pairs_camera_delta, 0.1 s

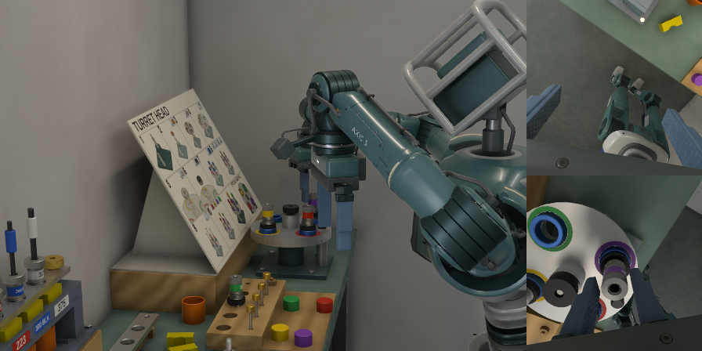R 120 49 2054, 0 98 22, 87 -11 48, 34. L 106 82 1287, 1 97 23, -16 -22 96, 110. Base. Camera 1670, -1 -97 -23

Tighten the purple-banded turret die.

R: position x=+0 y=+0 z=+0 rotation rx=+0.1 ry=-28.4 rz=-7.1 | L: position x=+0 y=+0 z=+0 | base forward=+0 left=+0 turn_left=+0.0
